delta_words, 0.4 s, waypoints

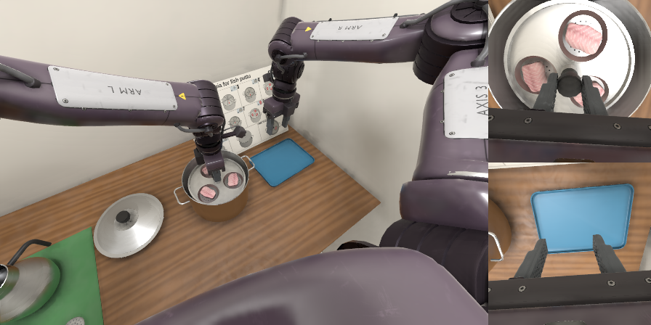R 118 440 504, 0 100 0, 83 0 56, 59. L -89 482 336, 0 100 0, 32 0 -95, 30. Base. Camera 623, 0 79 62, 100 0 0

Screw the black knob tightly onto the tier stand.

R right 0 L down 1 near 1 tipaway 1 cw 53 close 10 B500500500
